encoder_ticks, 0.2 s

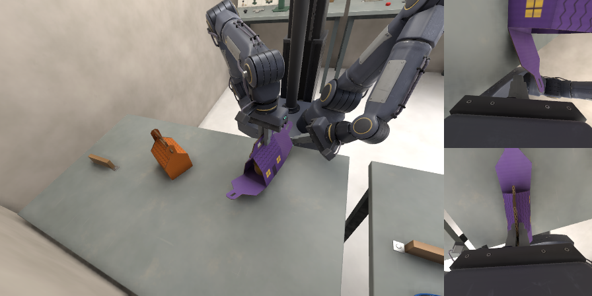R joints -40 35 2 74 -16 85 55, 425 43 130, 0 0 -100, -17 -99 0, 3. L joints 19 9 8 127 34 65 -39, 295 111 33, -14 -80 -58, -9 -57 82, 0. Torso joints 285. Base. Camera 825 202 570, -53 -44 -72, -49 86 -16
1587,2441,2069,2894,1869,3014,2673,3,2264,2150,2142,3490,2430,2785,1607,0,285,0,0,2048

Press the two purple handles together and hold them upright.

1589,2445,2067,2910,1866,2996,2675,0,2237,2153,2163,3509,2455,2747,1625,0,285,0,0,2048
